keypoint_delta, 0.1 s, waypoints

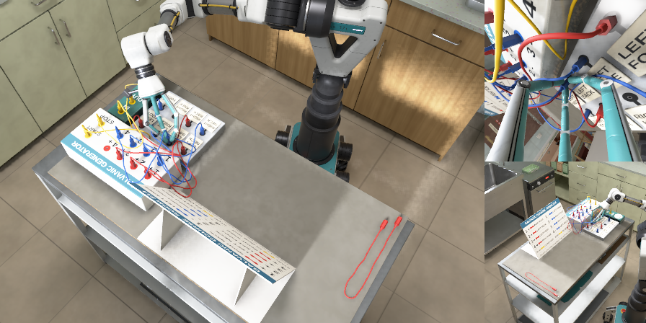R -227 1085 794, 27 75 -60, 64 33 70, 9, tips 0 -8 198, 12 7 198, -9 5 199. Base. Camera 1157, 1 84 55, 100 -1 0

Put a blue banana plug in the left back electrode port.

R500506500496498495504502505t500516494i478488491m522487490 B500500500
